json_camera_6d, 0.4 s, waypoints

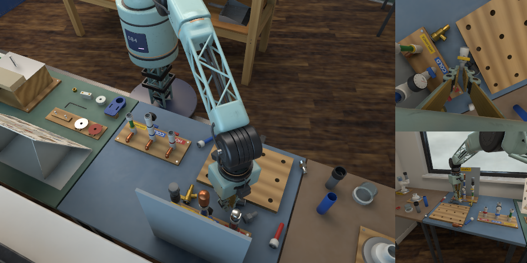R 101 234 962, 1 59 81, 88 -39 27, 12. Base. Camera 977, -2 -60 -80
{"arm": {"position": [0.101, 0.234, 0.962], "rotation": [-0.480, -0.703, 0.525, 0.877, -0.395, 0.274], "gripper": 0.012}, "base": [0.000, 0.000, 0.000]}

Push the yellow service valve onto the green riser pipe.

{"arm": {"position": [0.129, 0.171, 0.970], "rotation": [-0.803, -0.478, 0.354, 0.595, -0.649, 0.474], "gripper": 0.000}, "base": [0.000, 0.000, 0.000]}
